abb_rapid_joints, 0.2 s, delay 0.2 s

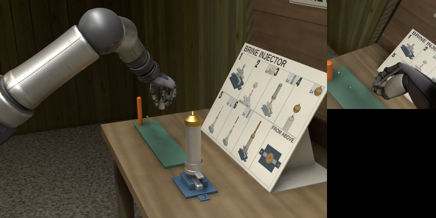R joints 131 26 45 98 -95 -43 95, 583 -36 119, 6 26 -96, 97 -24 0, 11, tips 13 26 104, 20 50 105, 6 50 105, -8 34 51. Torso joints 688. Base. Camera -136 -1048 541, 55 77 -34, 80 -59 -4
MoveAbsJ [130.7,25.6,44.7,98.4,-95.3,-42.5,94.6], vmax, fine, tool0;
g_MoveTo 11.4;
Set_thumb [12.9,26.2,104.4];
Set_index [19.6,50.4,104.9];
Set_middle [5.7,50.0,105.2];
Set_ring [-8.3,33.9,50.8];
Set_torso [687.9];
Set_base [0.0,0.0,0.0];

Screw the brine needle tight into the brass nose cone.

MoveAbsJ [128.5,53.7,56.7,96.7,-64.3,-47.8,16.4], vmax, fine, tool0;
g_MoveTo 0.0;
Set_thumb [14.0,37.0,101.4];
Set_index [18.7,45.6,103.4];
Set_middle [5.5,45.1,103.2];
Set_ring [-8.3,34.9,48.2];
Set_base [-0.1,0.0,0.0];
